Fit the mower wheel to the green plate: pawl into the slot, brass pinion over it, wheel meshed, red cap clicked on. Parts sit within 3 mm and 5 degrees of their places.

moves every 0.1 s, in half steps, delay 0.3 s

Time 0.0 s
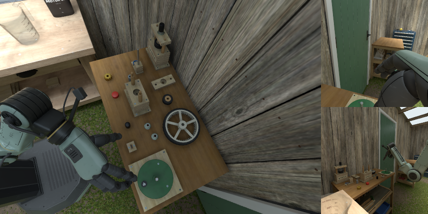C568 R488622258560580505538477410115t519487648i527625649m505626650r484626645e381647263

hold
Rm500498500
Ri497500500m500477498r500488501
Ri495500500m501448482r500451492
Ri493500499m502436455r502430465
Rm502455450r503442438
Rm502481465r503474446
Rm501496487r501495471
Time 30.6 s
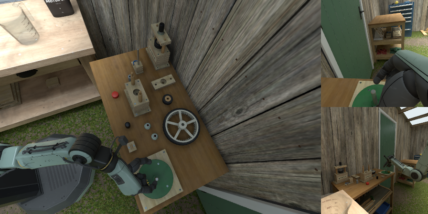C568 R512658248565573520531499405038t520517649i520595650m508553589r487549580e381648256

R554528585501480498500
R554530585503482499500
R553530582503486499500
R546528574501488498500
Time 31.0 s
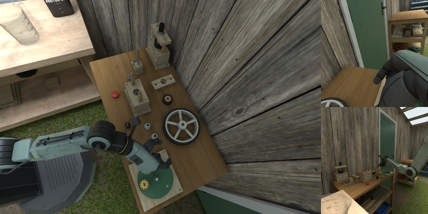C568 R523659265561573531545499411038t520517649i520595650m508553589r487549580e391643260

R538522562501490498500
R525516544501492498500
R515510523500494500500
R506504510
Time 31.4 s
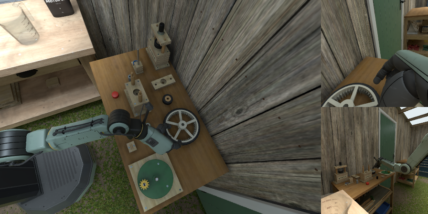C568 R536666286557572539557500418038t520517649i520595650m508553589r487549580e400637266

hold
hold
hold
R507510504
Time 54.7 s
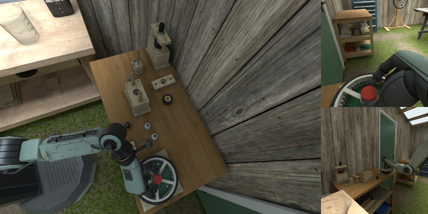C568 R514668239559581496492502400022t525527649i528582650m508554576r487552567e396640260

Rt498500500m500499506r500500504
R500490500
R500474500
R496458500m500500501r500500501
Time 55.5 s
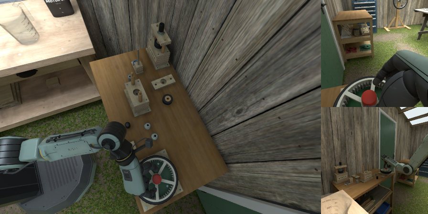C568 R514662239559581496492502400033t520520649i520591651m508552589r487549579e397640260

R468424502
R474440503
R484462501
R491482500
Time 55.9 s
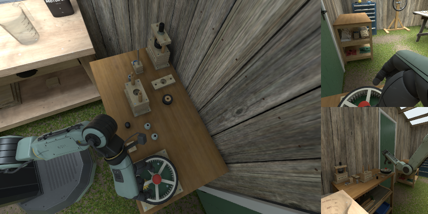C568 R508646240559581497492502400033t520520649i520591651m508552590r487549580e397640261

hold
R500498500
hold
hold
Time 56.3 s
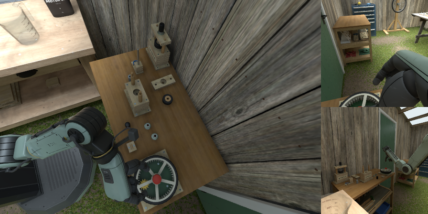C568 R504636240559581497492502400033t520520649i520591651m508552590r487549580e398639261

hold
hold
hold
hold
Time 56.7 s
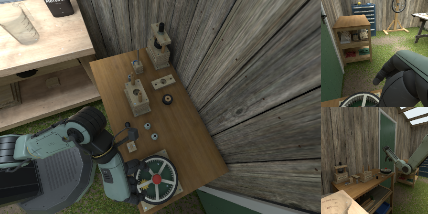C568 R504636240559581496492502400033t520520649i520591651m508552590r487549580e398639261

hold
hold
hold
hold
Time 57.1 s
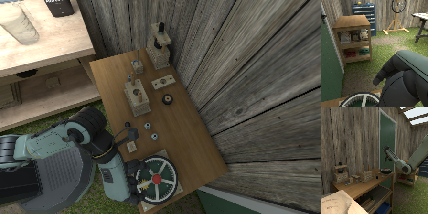C568 R504636240559581496492502400033t520520649i520591651m508552590r487549580e398639261

hold
hold
hold
hold
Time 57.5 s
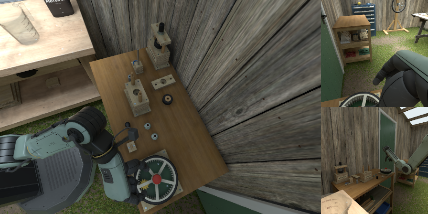C568 R504636240559581496492502400033t520520649i520591651m508552590r487549580e398639261

done
